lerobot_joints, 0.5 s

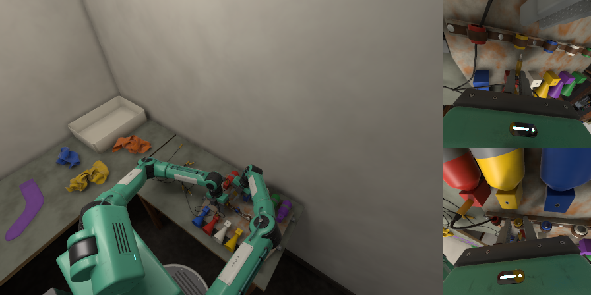R joints 90 -2 -121 47 -38 82 24, 630 59 51, -49 21 -85, 14 -94 -31, 27. L joints 60 32 -70 105 78 -83 -104, 527 52 52, -9 -33 -94, 18 -93 31, 10. Torso joints 628. Base. Camera 154 -285 1145, 48 44 -76, 69 -73 1
{"right_j1.pos": 89.9, "right_j2.pos": -2.3, "right_j3.pos": -120.8, "right_j4.pos": 47.1, "right_j5.pos": -38.3, "right_j6.pos": 81.8, "right_j7.pos": 24.2, "right_grip.pos": 24, "left_j1.pos": 59.8, "left_j2.pos": 32.4, "left_j3.pos": -70.3, "left_j4.pos": 104.7, "left_j5.pos": 78.2, "left_j6.pos": -82.6, "left_j7.pos": -104.1, "left_grip.pos": 9, "t1.pos": 627.8, "forward.pos": 0.0, "left.pos": 0.0, "turn_left.pos": 0.0}

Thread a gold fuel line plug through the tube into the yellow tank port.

{"right_j1.pos": 88.7, "right_j2.pos": -2.4, "right_j3.pos": -121.1, "right_j4.pos": 47.8, "right_j5.pos": -38.9, "right_j6.pos": 80.2, "right_j7.pos": 24.5, "right_grip.pos": 24, "left_j1.pos": 58.9, "left_j2.pos": 32.9, "left_j3.pos": -71.4, "left_j4.pos": 104.7, "left_j5.pos": 73.5, "left_j6.pos": -79.8, "left_j7.pos": -105.9, "left_grip.pos": 0, "t1.pos": 627.8, "forward.pos": 0.0, "left.pos": -0.3, "turn_left.pos": 0.0}
